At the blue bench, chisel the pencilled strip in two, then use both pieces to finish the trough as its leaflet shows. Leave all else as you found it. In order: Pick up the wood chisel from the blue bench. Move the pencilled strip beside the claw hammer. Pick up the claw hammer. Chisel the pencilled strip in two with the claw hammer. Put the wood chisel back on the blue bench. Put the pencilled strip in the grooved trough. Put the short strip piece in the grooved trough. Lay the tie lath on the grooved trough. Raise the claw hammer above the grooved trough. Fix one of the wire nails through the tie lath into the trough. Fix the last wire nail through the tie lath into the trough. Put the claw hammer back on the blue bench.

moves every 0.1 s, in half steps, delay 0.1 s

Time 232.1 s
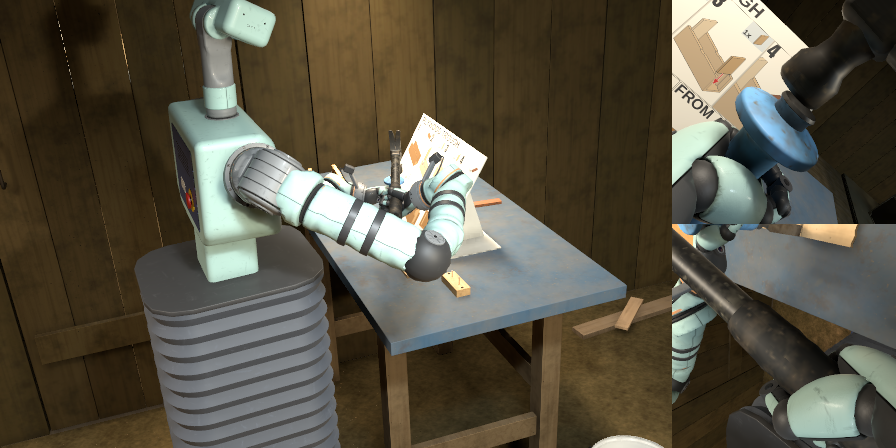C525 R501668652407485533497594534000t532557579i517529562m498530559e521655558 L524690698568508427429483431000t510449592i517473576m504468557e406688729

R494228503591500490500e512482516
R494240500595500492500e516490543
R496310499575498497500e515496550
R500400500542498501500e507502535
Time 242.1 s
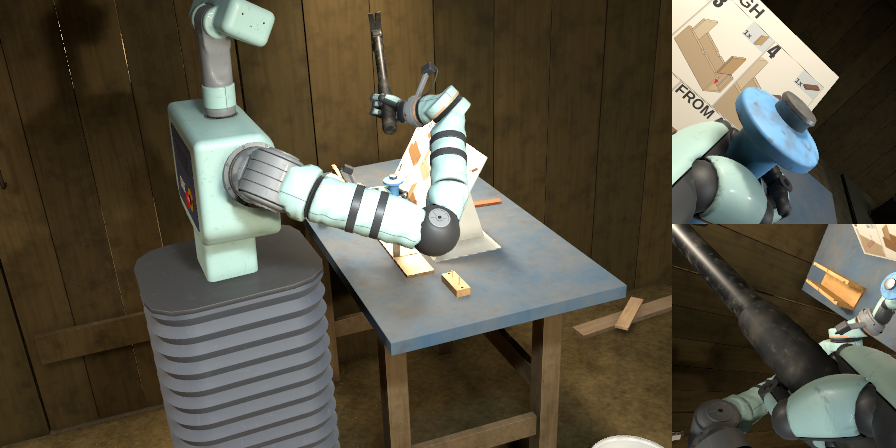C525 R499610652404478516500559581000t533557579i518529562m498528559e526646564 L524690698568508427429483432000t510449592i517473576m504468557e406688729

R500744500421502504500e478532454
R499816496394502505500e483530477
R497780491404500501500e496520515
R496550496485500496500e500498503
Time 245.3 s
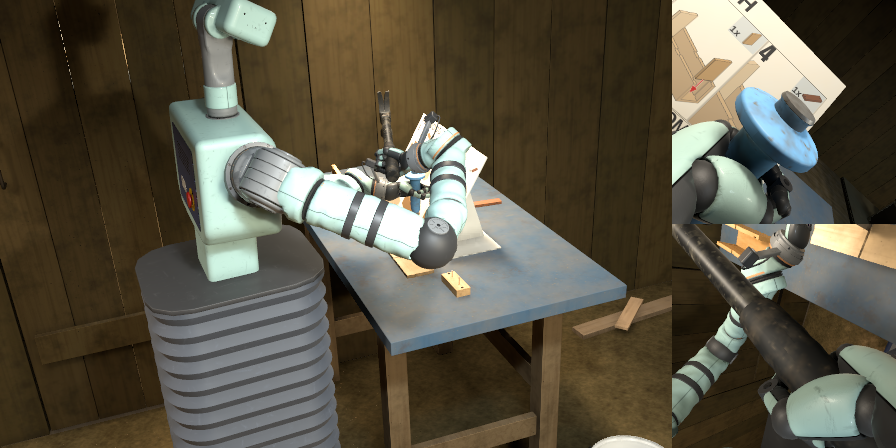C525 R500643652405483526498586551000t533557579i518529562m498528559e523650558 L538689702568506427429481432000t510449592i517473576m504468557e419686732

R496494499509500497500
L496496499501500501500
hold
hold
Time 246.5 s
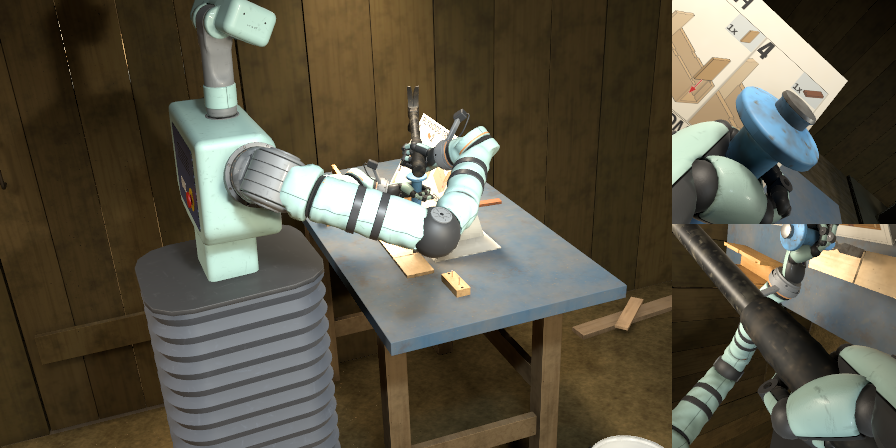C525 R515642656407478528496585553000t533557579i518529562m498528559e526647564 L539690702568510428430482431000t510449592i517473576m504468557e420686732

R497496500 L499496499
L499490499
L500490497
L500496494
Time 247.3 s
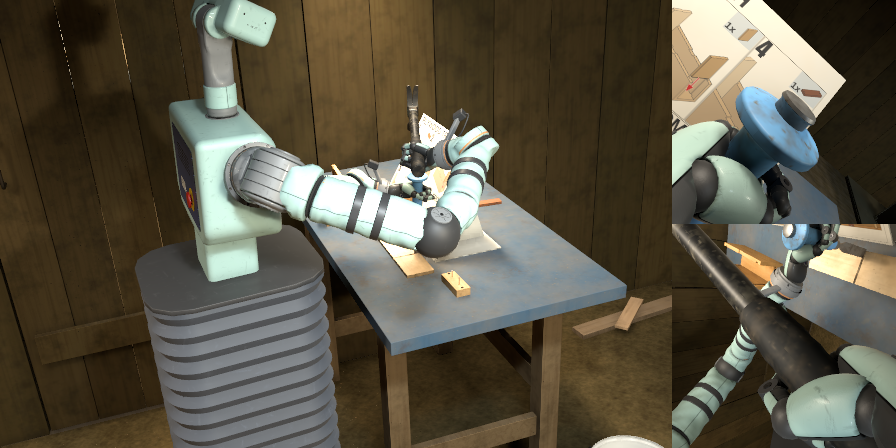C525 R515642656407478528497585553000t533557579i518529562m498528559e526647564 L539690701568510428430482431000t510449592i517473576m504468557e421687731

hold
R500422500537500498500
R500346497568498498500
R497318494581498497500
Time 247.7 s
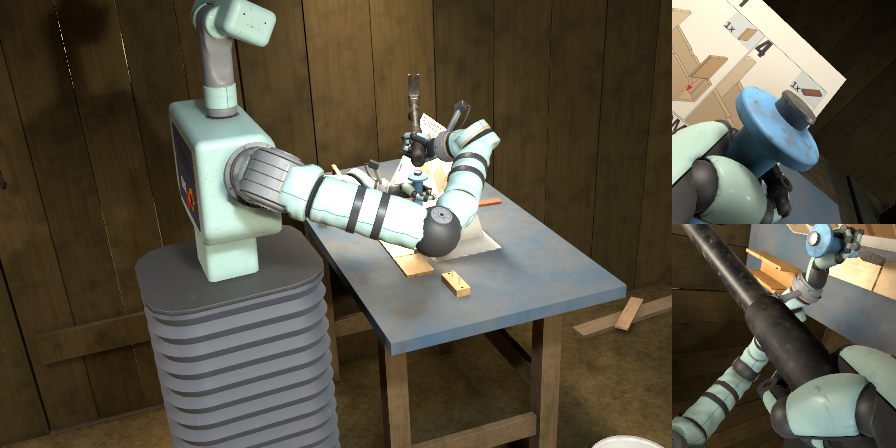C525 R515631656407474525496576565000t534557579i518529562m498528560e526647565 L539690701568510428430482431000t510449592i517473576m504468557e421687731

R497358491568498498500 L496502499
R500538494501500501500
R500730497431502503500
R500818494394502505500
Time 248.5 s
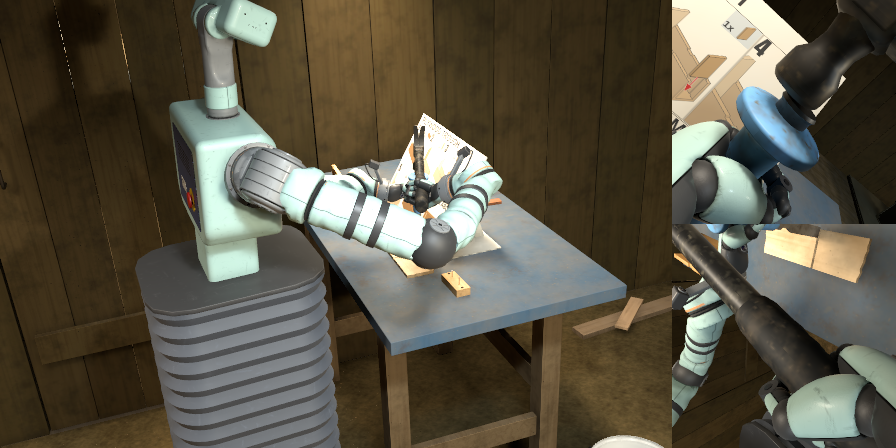C525 R516657655407477530494588547000t533557579i518529562m498528560e524652564 L540691701568511428430482431000t510449592i517473576m504468557e421687731

R496240501595500492500
R497310500575498497500
R500398500542498501500
R501578499480502503500
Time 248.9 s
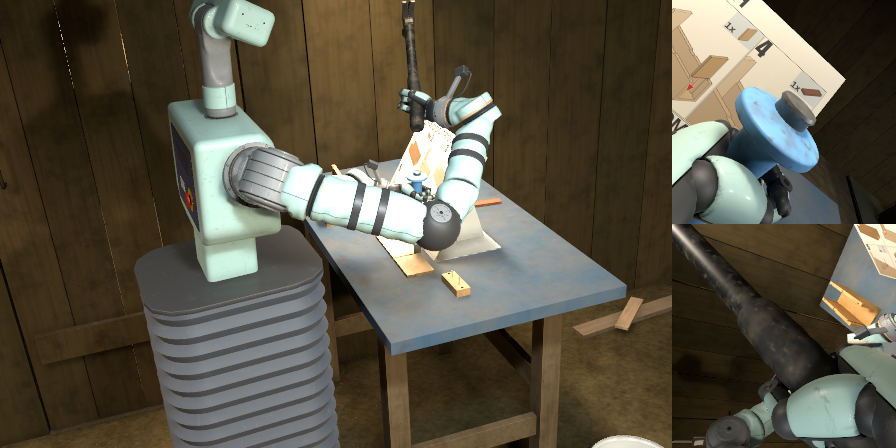C525 R515609655406470513497550587000t533557579i518529562m498529559e527646569 L539690701568510428430482431000t510449592i517473576m504468557e421687731

R500744497421502504500
R499818493391502505500
R497782491401500501500
R497548497483498494500
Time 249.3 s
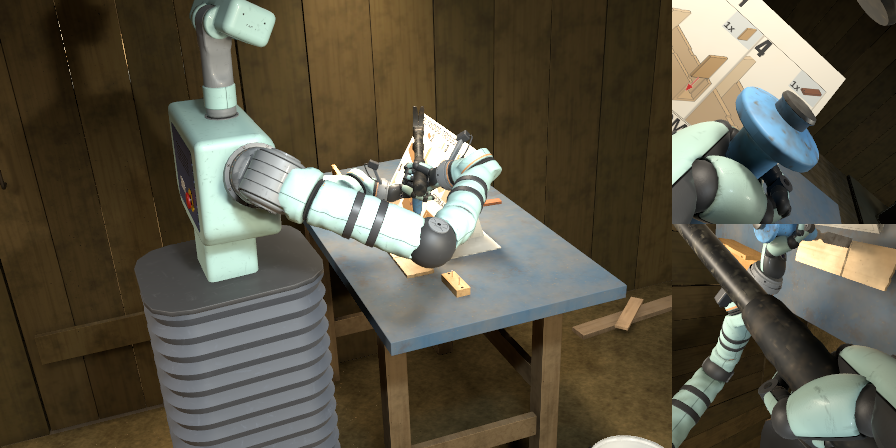C525 R516661655408477531492590543000t533557579i518529562m498529560e524652564 L539691701568510428430482431000t510449592i517473576m504468557e421687731

R496314504565500490500
R494228506593500490500
R494240503596500493500
R496308499575498497500
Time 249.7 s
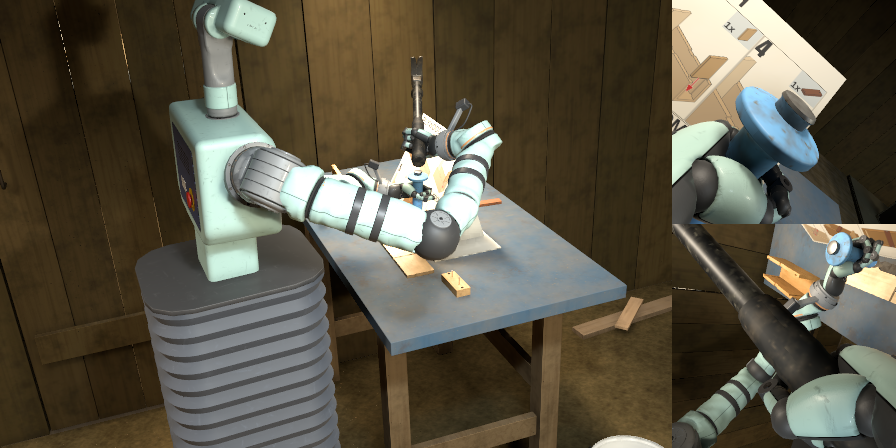C525 R515626655406473521497568574000t533557579i518529562m498529559e525648564 L539690701568510428430482431000t510449592i517473576m504468557e421687731

R501398499542500501500
R503578500480502503500
R500744497421502504500
R499818493391500505500
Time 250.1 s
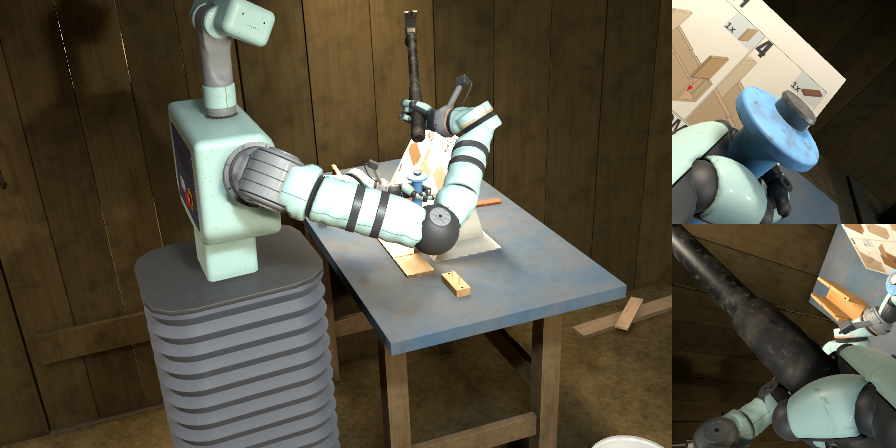C525 R515625655406471520497564577000t532557579i517529562m498529559e526648567 L539690701568510428430482431000t510449592i517473576m504468557e421687731

R497782491401500501500
R496550499483500494500
R494314506567500491500
R493228504593498490500
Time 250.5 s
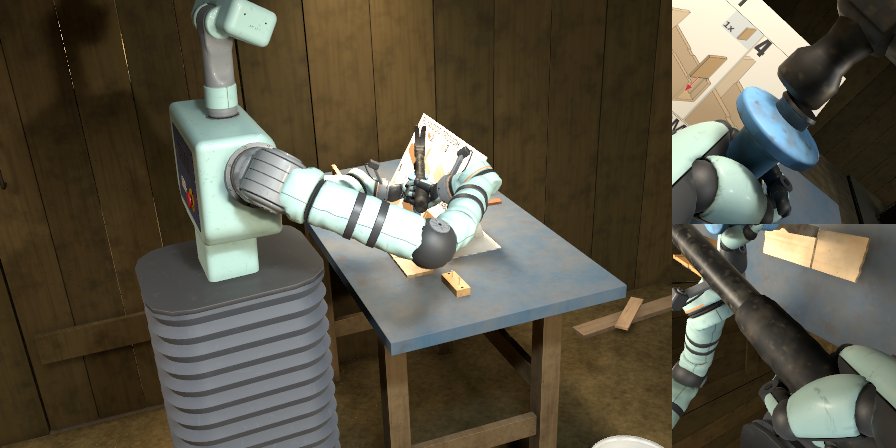C525 R516657655407477530494588547000t533557579i518529562m498528560e524652564 L540691701568510428430482431000t510449592i517473576m504468557e421687731

R494238500595498492500
R497308497574498495500
R501400499542500501500
R503578500479502504500
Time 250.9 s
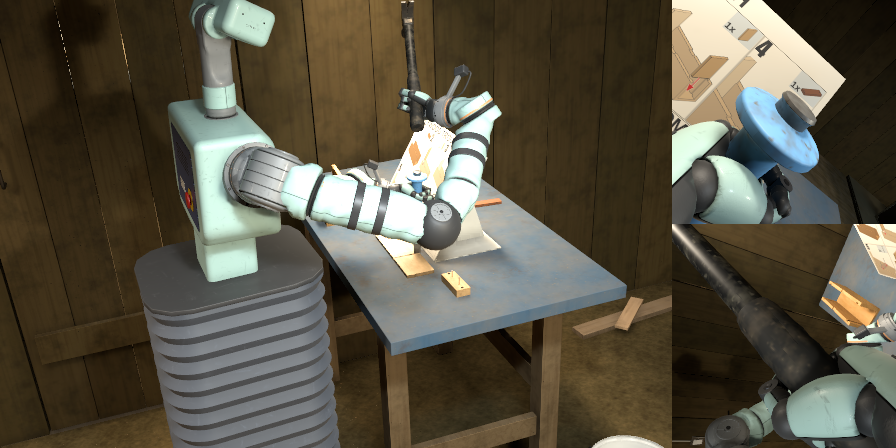C525 R515609655405471514497550586000t533557579i518529562m498529559e527646569 L539690701568510428430482431000t510449592i517473576m504468557e421687731

R501744499421502504500
R500818494394502505500
R497784491402500503500
R494548497483498494500
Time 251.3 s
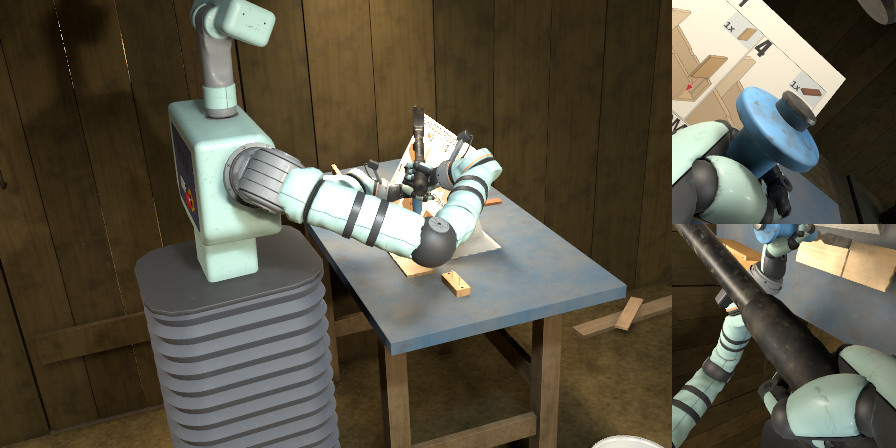C525 R516661655408477531492590543000t533557579i518529562m498529560e524651564 L539691701568510428430482431000t510449592i517473576m504468557e421687731

R494312506565500490500
R494228506593500490500
R494240500595500492500
R497308497574498495500
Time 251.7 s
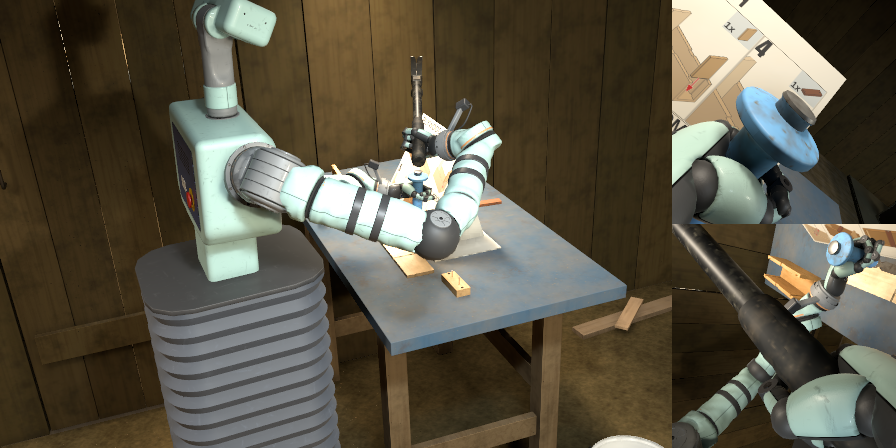C525 R515626655406472521497567574000t533557579i518529562m498529560e525648564 L539690701568510428430482431000t510449592i517473576m504468557e421687731

R501398499542500501500
R503578500480502503500
R501746499421502504500
R499818493392500507500
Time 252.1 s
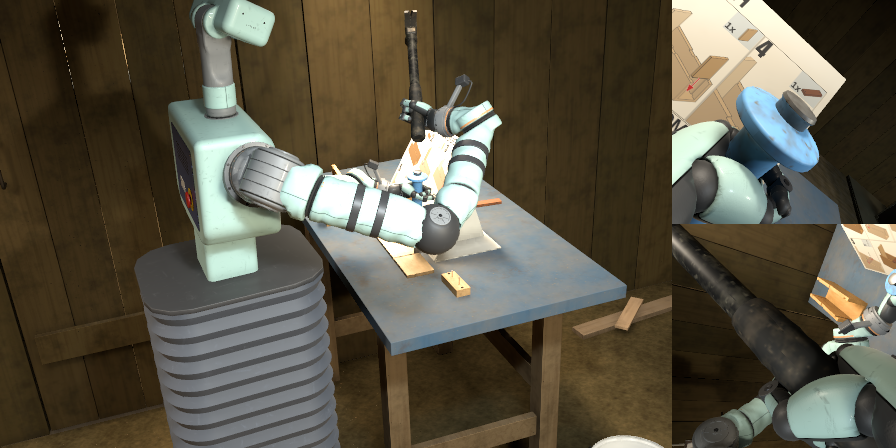C525 R516625655406472520497564577000t532557579i517529562m498529559e526647567 L539690701568510428430482431000t510449592i517473576m504468557e421687731

R497782491402500503500
R494548497483500494500
R493312504565500490500
R496228504593498490500
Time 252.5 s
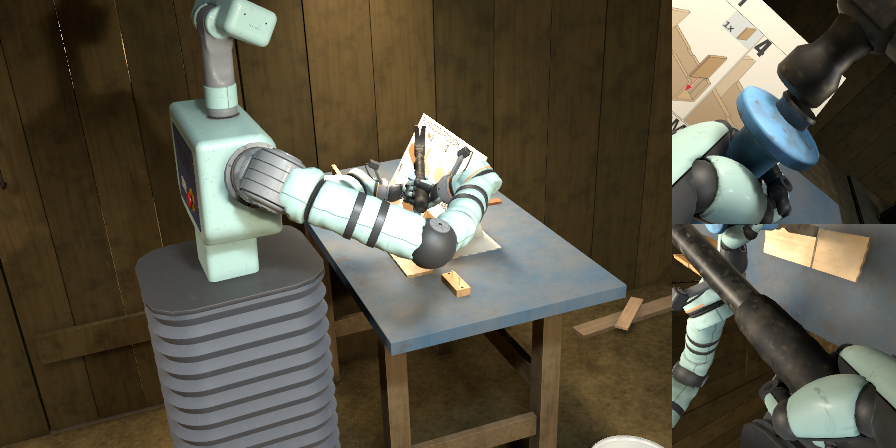C525 R516657655407477530494588547000t533557579i518529562m498529560e524652564 L540691701568511428430482431000t510449592i517473576m504468557e421687731

R496240501595498492500
R496308499574500495500
R500398500542500501500
R503578500480502503500
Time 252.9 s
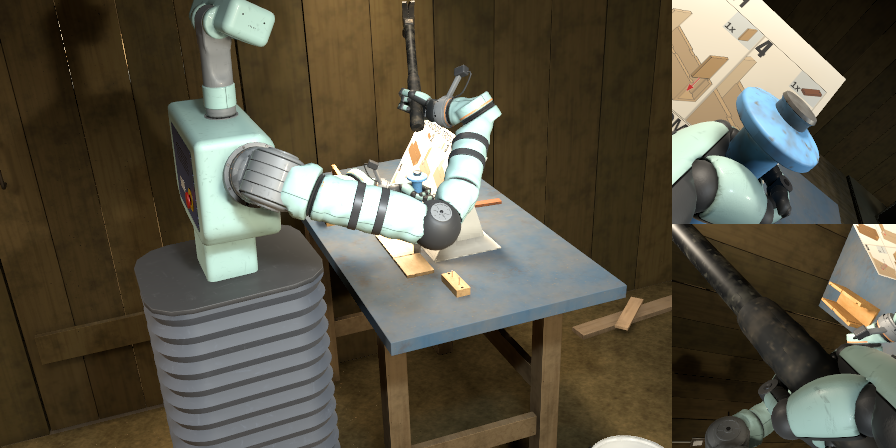C525 R515609655405470514497550586000t533557579i518529562m498529559e527646569 L539690701568510428430482431000t510449592i517473576m504468557e421687731

R501746499421502504500
R499818493392502507500
R497782491402500503500
R496550496483498494500
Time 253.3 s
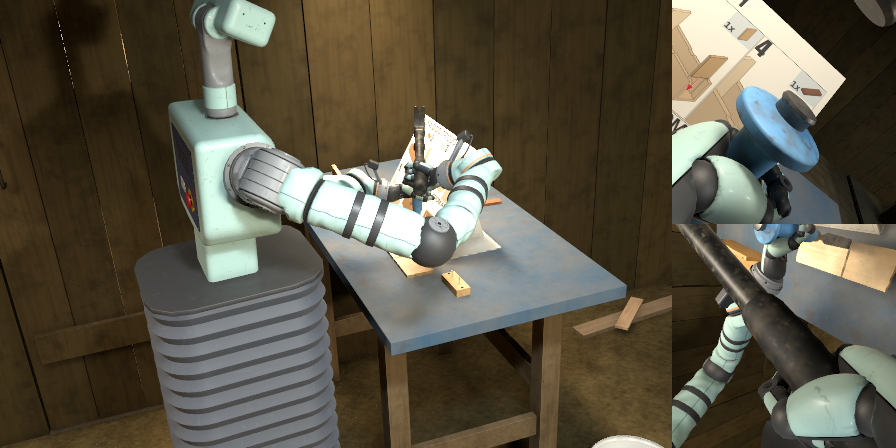C525 R516661655408477531492590543000t533557579i518529562m498529560e524651564 L539691701568511428430482431000t510449592i517473576m504468557e421687731

R494330503560500490500
R494334500557500492500
R494430497
hold
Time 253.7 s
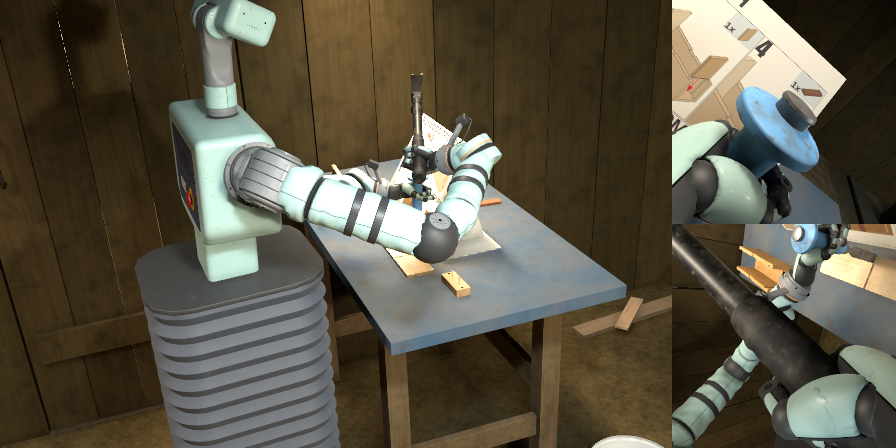C525 R515642655407475526496579561000t532557579i517529562m498529559e525649563 L539690701568510428430482431000t510449592i517473576m504468557e421687731

hold
L500492500
L494484500
L483484497
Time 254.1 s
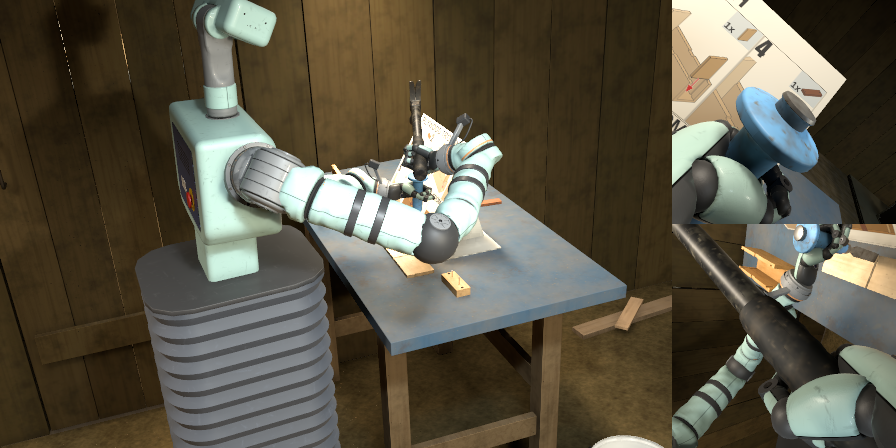C525 R516642655407474526495580560000t533557579i518529562m498529559e525649563 L539690701568510428430482431000t510449592i517473576m504468557e421686731

R494494497 L470490492e479498507
L465494492e474498505
L466496494e475502500
L470498492499500501500
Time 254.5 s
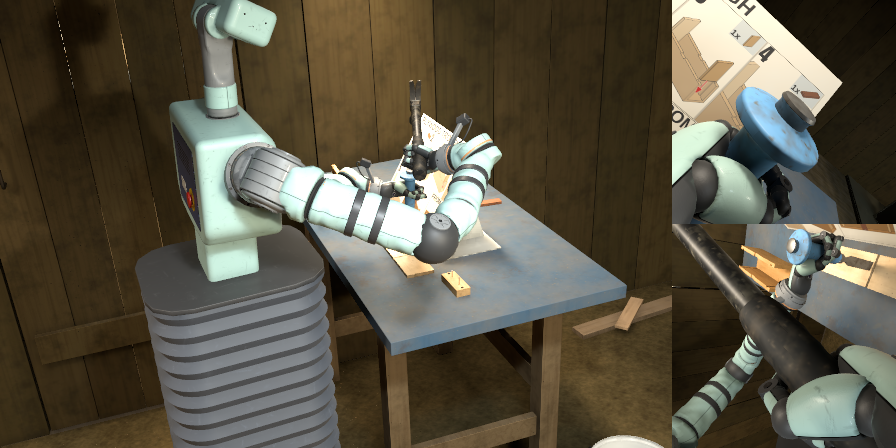C525 R515642655407474526495580560000t533557579i518529562m498529559e525649563 L534689700569510428430482431000t510449592i517473576m504468557e416687732

L476502493
L486500497
L493498498
hold
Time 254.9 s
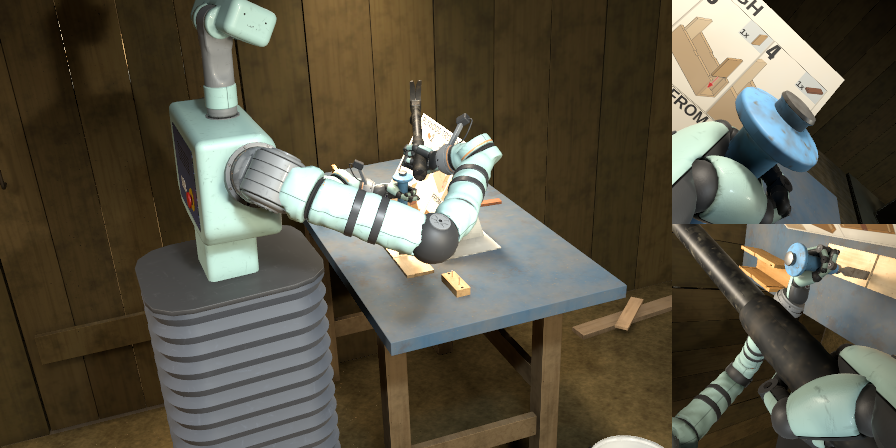C525 R516642655407474526495580560000t533557579i518529562m498529559e525649563 L530689700569509428430481431000t510449592i517473576m504468557e412687731

hold
R459498492500500486500 L499498496499502496500
R429502488492502477500e496494476 L497502494497502491500
R446500491495500483500e497496486 L493502496
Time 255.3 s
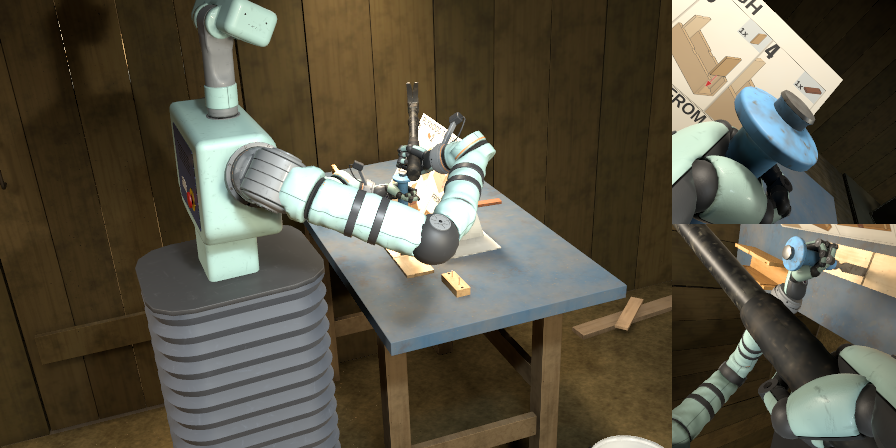C525 R510643654406480527499582557000t533557579i518529562m498529560e524649561 L530690699568507427429482432000t510449591i517473576m504468557e411687731

R479496495 L494502497
R499494499507500496500 L499504499
R503496500
R500496500 L500502500500500500500
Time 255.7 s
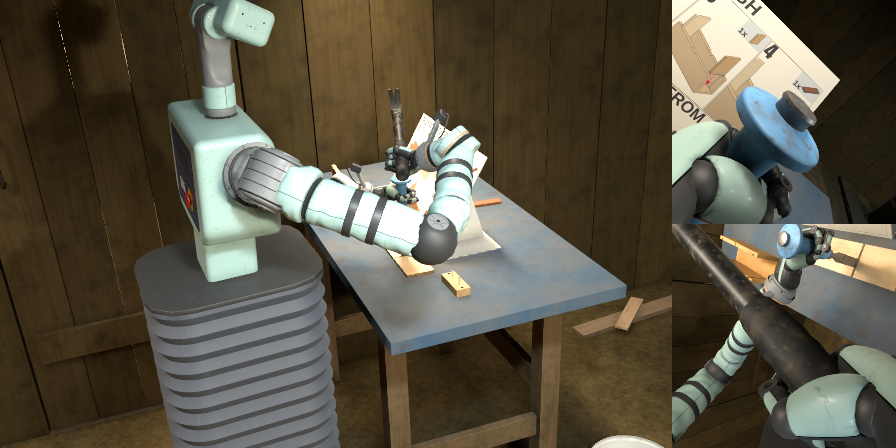C525 R506644653405486528503585553000t533557579i518529562m498528559e524648559 L529690699568506427429483432000t510449591i517473576m504468557e411688730

hold
hold
L497492500
L494484500
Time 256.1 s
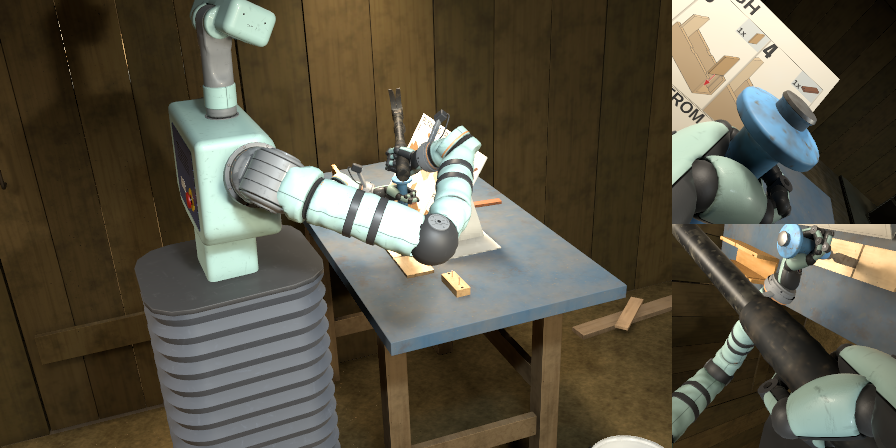C525 R506644653405485528503585553000t533557579i518529562m498528559e524648559 L529690699568507427429483432000t510449592i517473576m504468557e411688730

L483484491
L469492480
L462496475
L462498475500500500500
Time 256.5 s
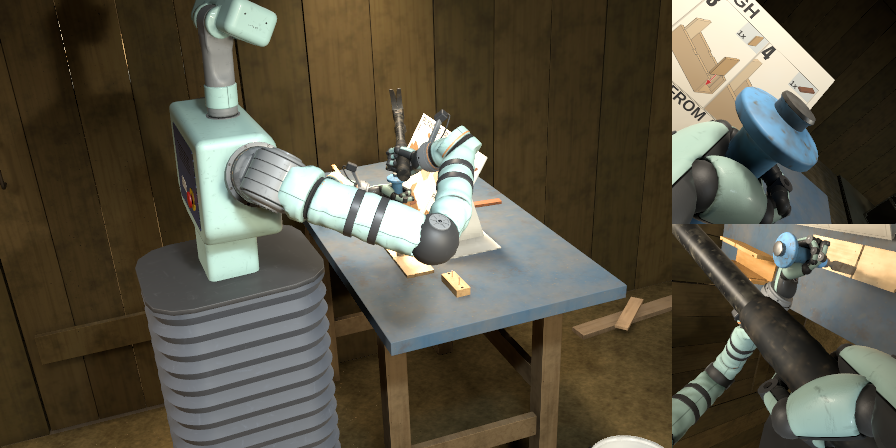C525 R506644654405485528503585553000t533557579i518529562m498528559e524648559 L525689697568506427429483432000t510449591i517473576m504468557e408689729

L472502480
L482508487
L492512494
L499512499
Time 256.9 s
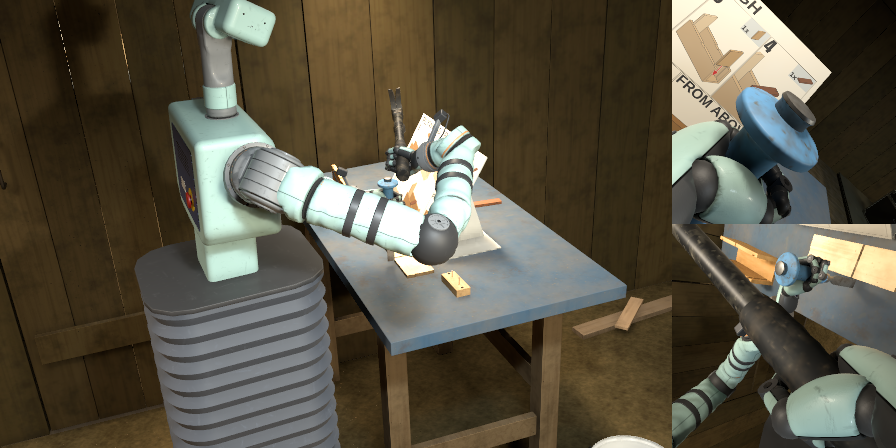C525 R506644653405486528503585553000t533557579i518529562m498528559e524648559 L520690693568506427429483432000t510449591i517473576m504468557e402690725

L506506500
L508500500
L507496502
L507494502
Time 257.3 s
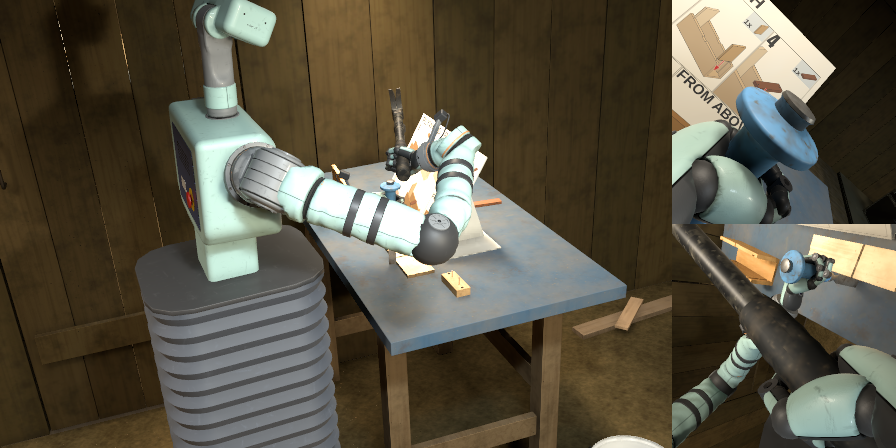C525 R506644653405485528503585553000t533557579i518529562m498528559e524648559 L522692694568506427429482432000t510449591i517473576m504468557e403691724

L499490499
L490484496
L487472496
L489462497
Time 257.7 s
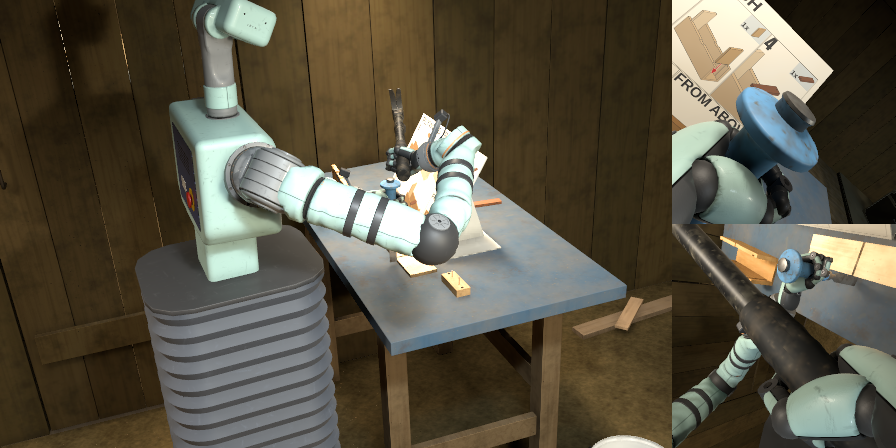C525 R506644653405485528503585553000t533557579i518529562m498528559e524648559 L521690694568506427429482432000t510449591i517473576m504468557e403691725

L493472498
hold
hold
hold
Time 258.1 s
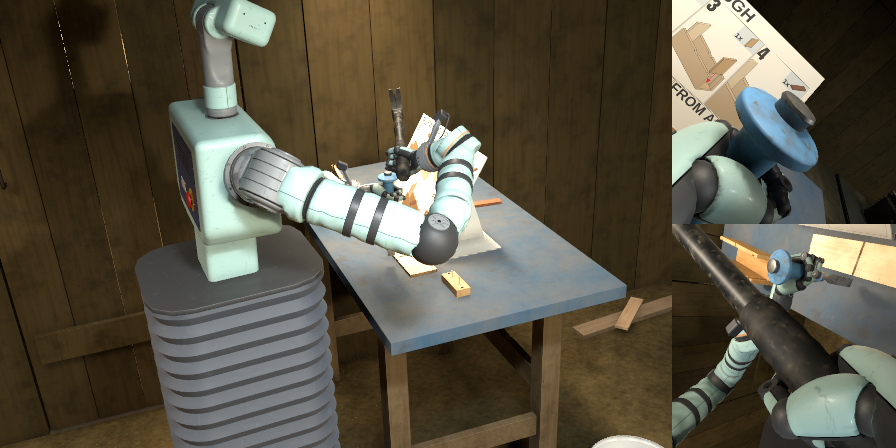C525 R506644653405485528503585553000t533557579i518529562m498528559e524648559 L521686693568506427429482432000t510449591i517473576m504468557e403690726

L513498507500498500500
L527498516
L529500519501498501500
L529500519503496500500e532494513
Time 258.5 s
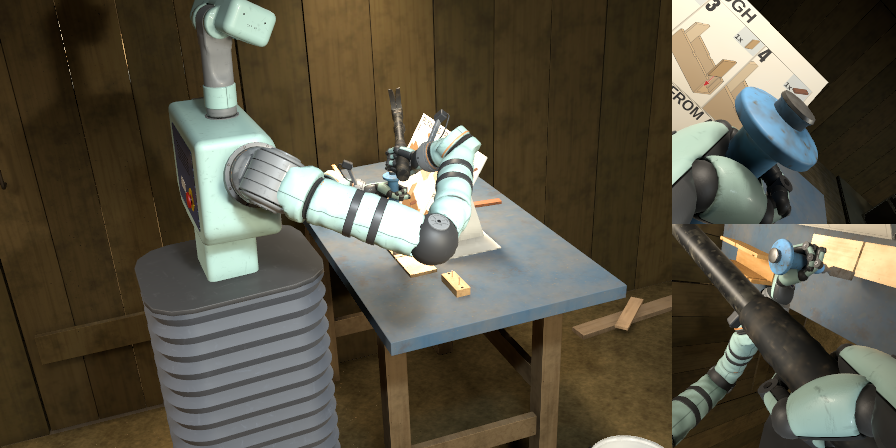C525 R506644653405486528503585553000t533557579i518529562m498528559e524648559 L525686696569506428429482431000t510449591i517473576m504468557e406690727

L529500519e531496512
L528500517501498501500e530496508
L520502512501498501500e523498503
L508504506e513500499
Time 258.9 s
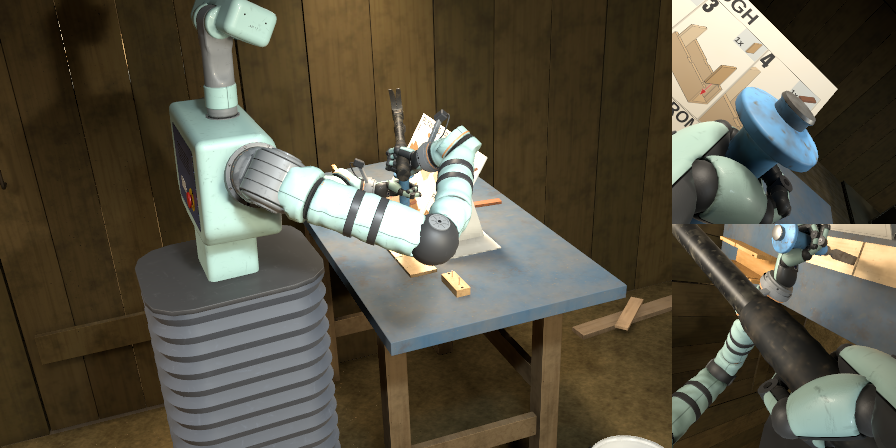C525 R506644654405485528503585553000t533557579i518529562m498528559e524648559 L532687700570506429431483430000t510449591i517473576m504468557e412689729

L501502501e506502497
L500498500e504500499
Le503500500
L497496497500498500500
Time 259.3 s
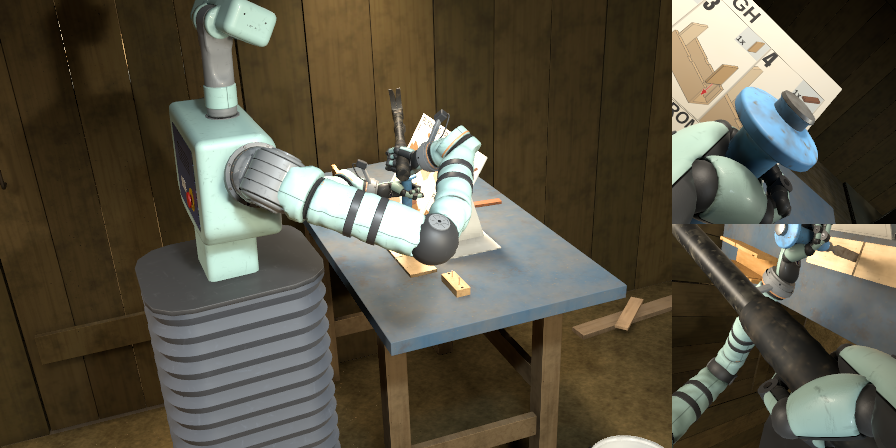C525 R506644653405486528503585553000t533557579i518529562m498528559e524648559 L533688701570507429431483430000t510449591i517473576m504468557e414689729

hold
hold
R503492500513500504500 L497500500
R507490502517500512500 L497504500
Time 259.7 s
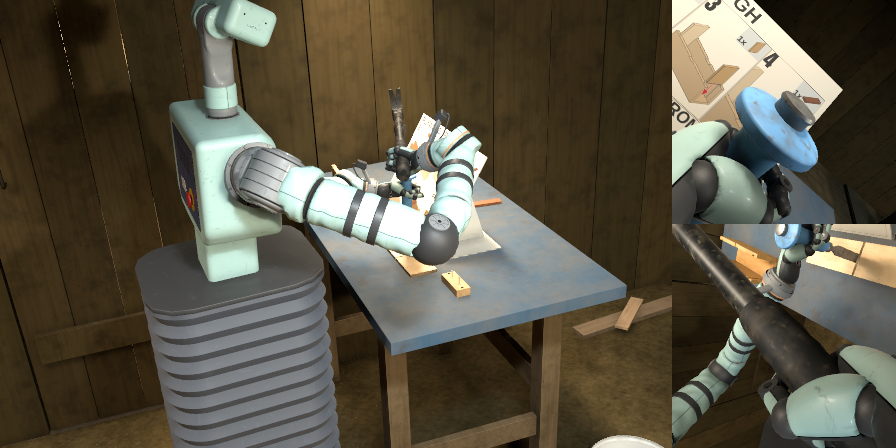C525 R506644653405485528502584554000t533557579i518529562m498528559e524648559 L533688701571506430432483429000t510449591i517473576m504468557e413690728

R508488503518500516500 L497506500501500501500
R508490503517500514500 L497506497
R503492503514500509500 L497504497
L497504497
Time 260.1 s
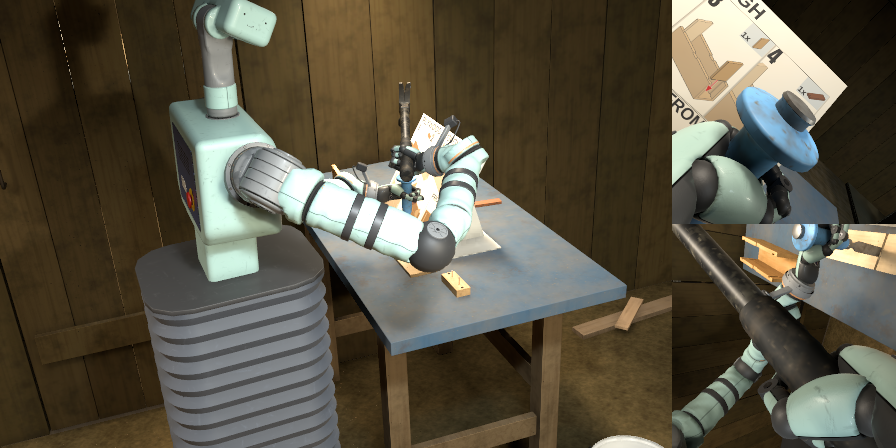C525 R509642654408471526492580560000t533557579i518529562m498529559e523652561 L533690701571507430432483429000t510449591i517473576m504468557e413690727

L497504500
L497504500
hold
hold
R497420500533498493500
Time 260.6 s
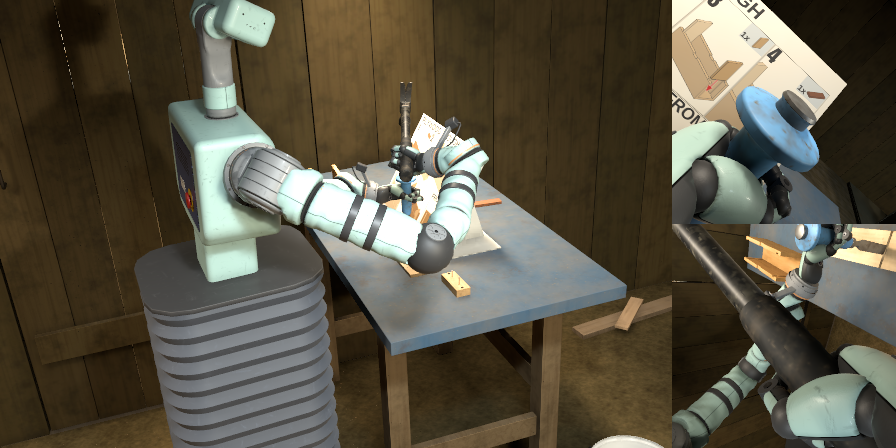C525 R509642654408470526491579560000t533557579i518529562m498529560e523653561 L532690701571508430432483429000t510449591i517473576m504468557e413690727

R497346500558498491500
R494320500571500490500
R493360498560500492500
R496538499496500499500
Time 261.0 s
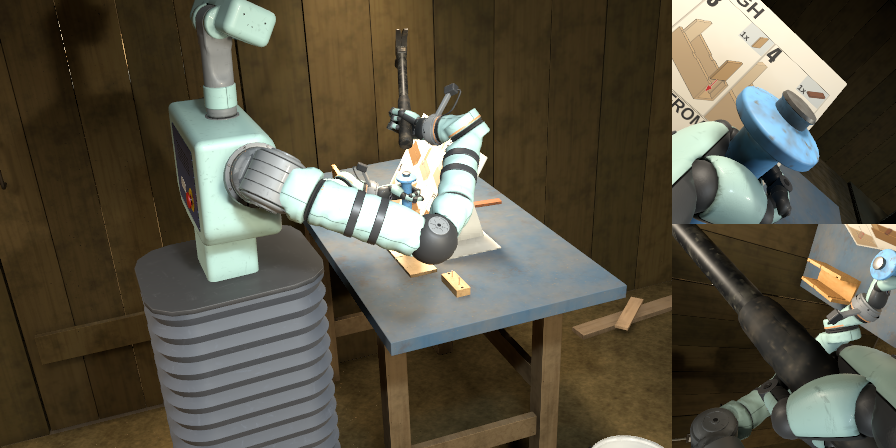C525 R509616654407468516494558581000t533557579i518529562m498528559e525650566 L533690701571508430432483429000t510449591i517473576m504468557e413690727

R500730497428502503500
R502818493392502507500 L501504499
R500784492402500503500
R497552497483498494500
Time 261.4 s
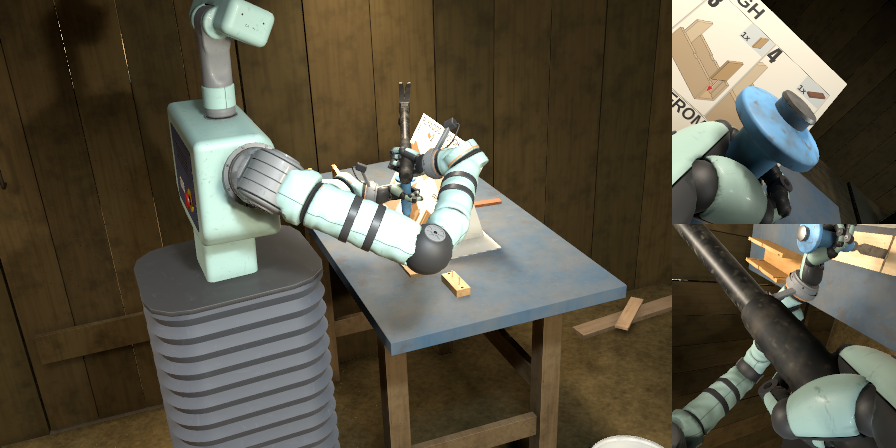C525 R509652654408473528491585553000t533557579i518529562m498529560e522654561 L532690701571508430432483429000t510449591i517473576m504468557e413690728

R493314504564500491500
R493228504592498491500
R496240501595498492500
R497310500574500495500
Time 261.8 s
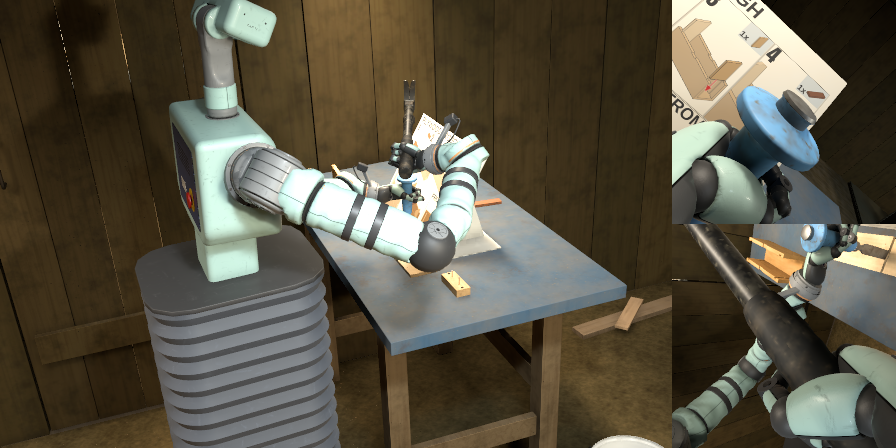C525 R509633654407471522493573568000t533557579i518529562m498529560e524651562 L533690701571509430432483429000t510449591i517473576m504468557e413690728

R500398500542500501500
R503578500480502503500
R501746499421502504500
R499818493394502505500
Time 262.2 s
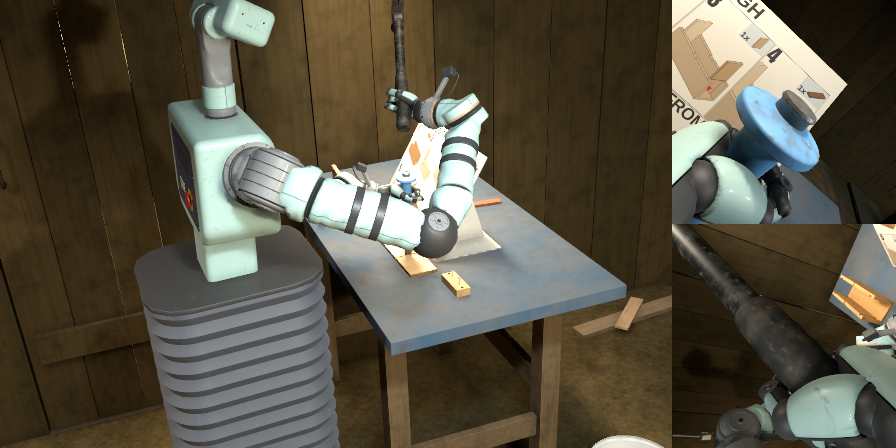C525 R508617654406469515495556582000t532557579i517529562m498529559e525651566 L533690701571508430432483429000t510449591i517473576m504468557e414690727

R497782491402500503500
R496550496482498495500
R496312504565500490500
R494228506593500490500
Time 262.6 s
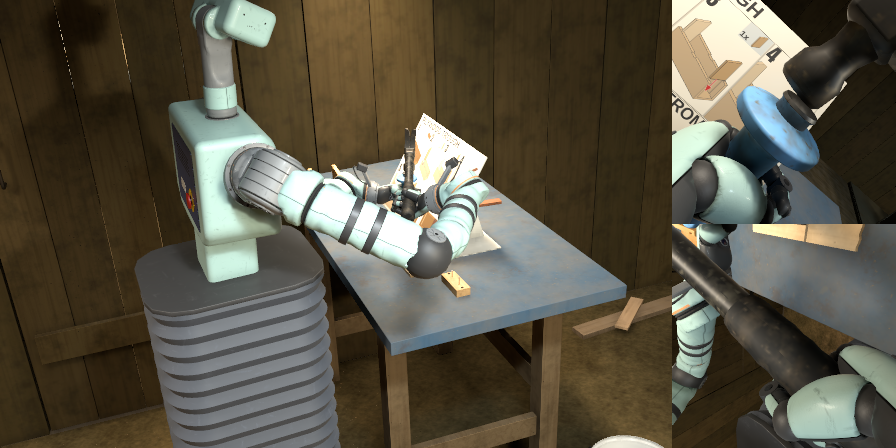C525 R509663653408476531491590542000t532557579i517529562m498530560e522655561 L533690700571509430432483429000t510449591i517473576m504468557e414690728

R494242503595498492500
R496310499574498495500
R500398500542500501500
R503576500480502503500
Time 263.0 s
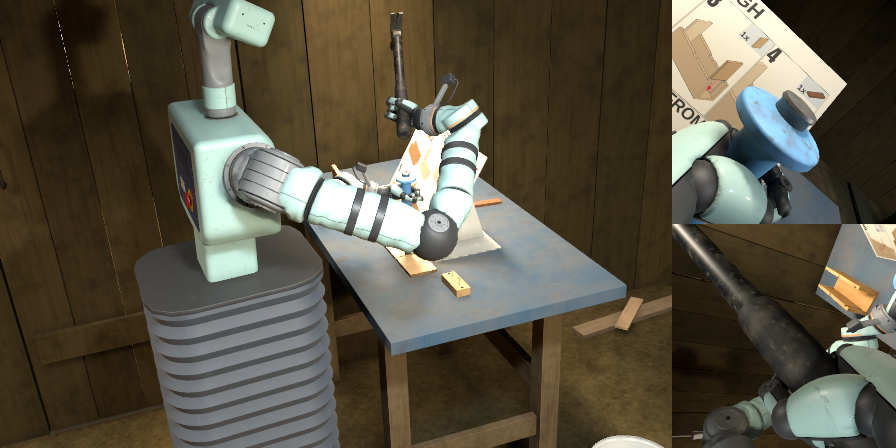C525 R508611654406469513495552585000t533557579i518529562m498529559e526649567 L532690701571508430432483429000t510449591i517473576m504468557e413690727

R501744499421502504500
R500818494392500507500
R500784492402500503500
R496550496483500494500
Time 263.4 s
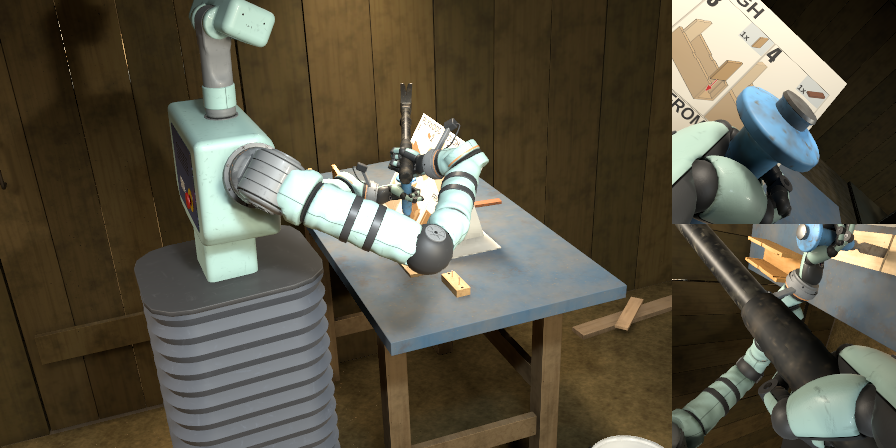C525 R509653654408473528491585552000t533557579i518529562m498529560e522654561 L533690700571508430432483429000t510449591i517473576m504468557e414690728

R493314504565500490500
R494228506593498490500
R496240501595498492500
R497308500574500495500
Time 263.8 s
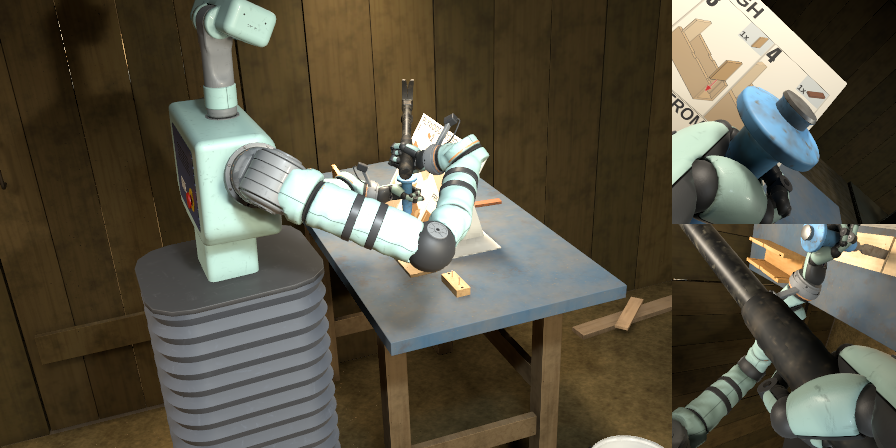C525 R508633654407471522494573568000t533557579i518529562m498529560e524651562 L533690701571508430432483429000t510449591i517473576m504468557e413690728

R500398500542500501500
R503578500479502504500
R501746499421502504500
R500818494394502505500
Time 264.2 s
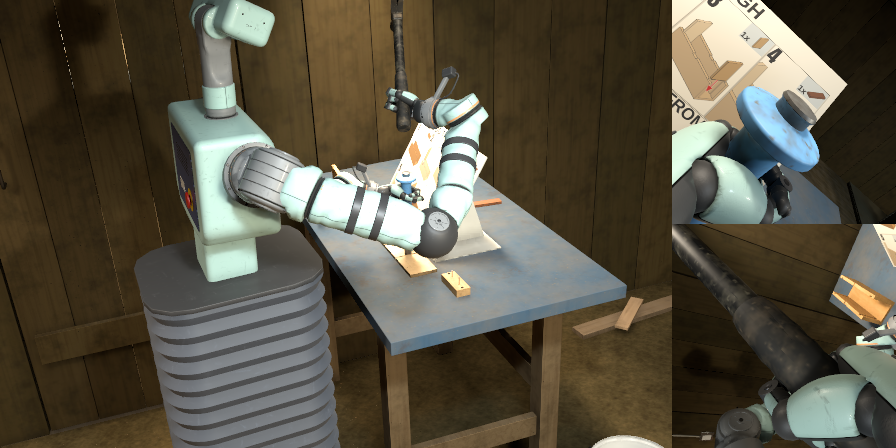C525 R508617654406469515495556582000t532557579i517529562m498529559e525651566 L533690701571508430432483429000t510449591i517473576m504468557e414690727

R497780491402500503500
R496550496483498494500
R496314504565500490500
R494228506593500490500
